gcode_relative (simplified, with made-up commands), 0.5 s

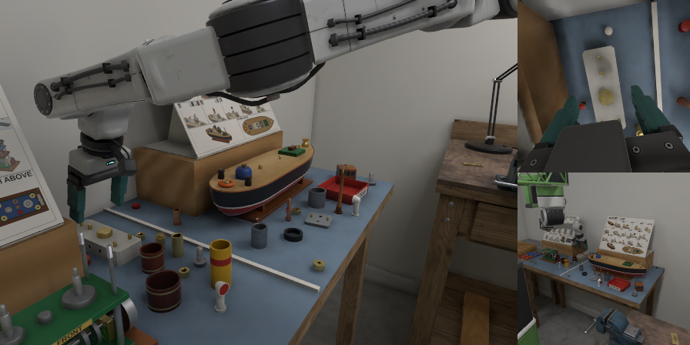R 944 134 91, 25 -5 -97, -20 -98 0, 78. Base. Camera 466 618 376, 29 -90 -32, -95 -31 3

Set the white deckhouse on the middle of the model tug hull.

G91 G1 X0.1 Y0.4 Z-13.5 A-0.1 B0.3 C0.0 S77.9
